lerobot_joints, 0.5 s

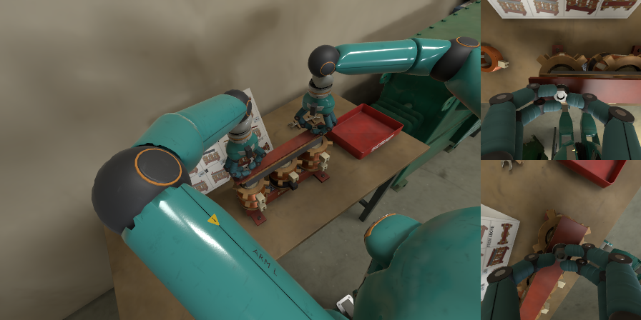R joints 99 53 -65 93 93 -98 -146, 511 -137 230, 1 -2 -100, -88 -47 0, 8, tips 0 -16 129, 12 13 131, -12 6 131. L joints 135 49 -120 91 125 -66 138, 511 124 230, -1 2 -100, -5 -100 -2, 8, tips 0 16 129, 12 -13 131, -12 -6 130. Torso joints 451. Base. Camera 153 271 755, 60 -22 -77, -52 -84 -16
{"right_j1.pos": 99.1, "right_j2.pos": 53.2, "right_j3.pos": -65.1, "right_j4.pos": 93.1, "right_j5.pos": 93.3, "right_j6.pos": -97.6, "right_j7.pos": -145.9, "right_grip.pos": 7, "right_thumb_x.pos": 0.0, "right_thumb_y.pos": -16.1, "right_thumb_z.pos": 129.3, "right_index_x.pos": 11.5, "right_index_y.pos": 13.1, "right_index_z.pos": 131.3, "right_middle_x.pos": -11.5, "right_middle_y.pos": 5.7, "right_middle_z.pos": 130.6, "left_j1.pos": 135.1, "left_j2.pos": 49.3, "left_j3.pos": -119.6, "left_j4.pos": 91.1, "left_j5.pos": 125.3, "left_j6.pos": -66.3, "left_j7.pos": 138.3, "left_grip.pos": 7, "left_thumb_x.pos": 0.0, "left_thumb_y.pos": 15.6, "left_thumb_z.pos": 129.3, "left_index_x.pos": 11.5, "left_index_y.pos": -13.2, "left_index_z.pos": 131.2, "left_middle_x.pos": -11.5, "left_middle_y.pos": -6.5, "left_middle_z.pos": 130.1, "t1.pos": 451.1, "forward.pos": 0.0, "left.pos": 0.0, "turn_left.pos": 0.0}

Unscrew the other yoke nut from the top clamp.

{"right_j1.pos": 99.5, "right_j2.pos": 53.7, "right_j3.pos": -66.2, "right_j4.pos": 93.3, "right_j5.pos": 94.0, "right_j6.pos": -96.6, "right_j7.pos": -96.4, "right_grip.pos": 20, "right_thumb_x.pos": 0.0, "right_thumb_y.pos": -23.7, "right_thumb_z.pos": 129.6, "right_index_x.pos": 11.5, "right_index_y.pos": 19.7, "right_index_z.pos": 130.5, "right_middle_x.pos": -11.5, "right_middle_y.pos": 18.8, "right_middle_z.pos": 130.4, "left_j1.pos": 129.6, "left_j2.pos": 51.5, "left_j3.pos": -111.3, "left_j4.pos": 91.0, "left_j5.pos": 119.2, "left_j6.pos": -70.4, "left_j7.pos": 91.4, "left_grip.pos": 20, "left_thumb_x.pos": 0.0, "left_thumb_y.pos": 21.5, "left_thumb_z.pos": 129.9, "left_index_x.pos": 11.5, "left_index_y.pos": -19.9, "left_index_z.pos": 131.0, "left_middle_x.pos": -11.5, "left_middle_y.pos": -22.5, "left_middle_z.pos": 130.2, "t1.pos": 451.9, "forward.pos": 0.1, "left.pos": 0.0, "turn_left.pos": 0.0}
